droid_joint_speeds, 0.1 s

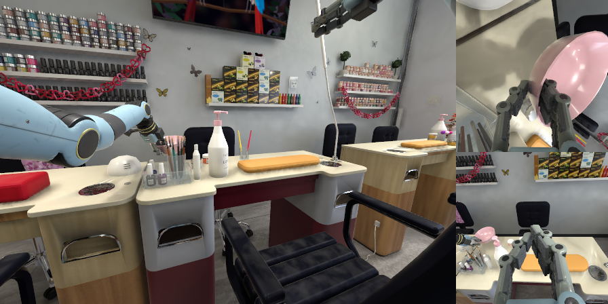R joints 88 -14 58 -144 67 -25, 761 58 490, 66 73 -16, 74 -67 0, 0. L joints 67 36 40 24 -66 -100, 721 640 88, 60 19 -78, 74 25 63, 9. Torso joints 297. Head 26 12. Camera 165 41 253, 88 43 -21, 44 -90 0

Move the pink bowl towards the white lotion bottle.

[0.00, 0.00, 0.00, 0.01, 0.00, 0.00, 1.00, 0.20, 0.10, 0.42, -0.03, -0.75, 0.08, 1.00, 0.000, 0.00, 0.00]
